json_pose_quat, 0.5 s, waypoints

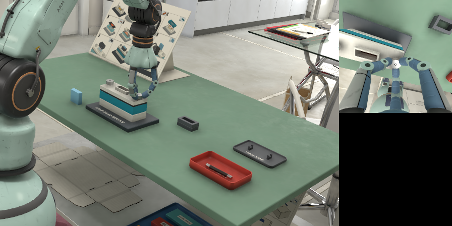R 465 131 81, 1 0 -100, -21 -98 0, 18, tips 0 -17 147, 15 9 146, -14 9 147. Base. Camera -503 -867 629, 68 61 -40, 70 -71 10
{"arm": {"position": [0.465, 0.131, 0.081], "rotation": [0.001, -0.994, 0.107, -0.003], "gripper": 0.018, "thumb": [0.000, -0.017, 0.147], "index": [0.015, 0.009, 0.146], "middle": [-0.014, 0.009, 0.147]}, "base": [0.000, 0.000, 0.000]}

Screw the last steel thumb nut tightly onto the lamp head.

{"arm": {"rotation": [0.001, -0.994, 0.109, -0.003], "gripper": 0.034, "thumb": [0.000, -0.026, 0.147], "index": [0.023, 0.013, 0.146], "middle": [-0.022, 0.013, 0.147]}}
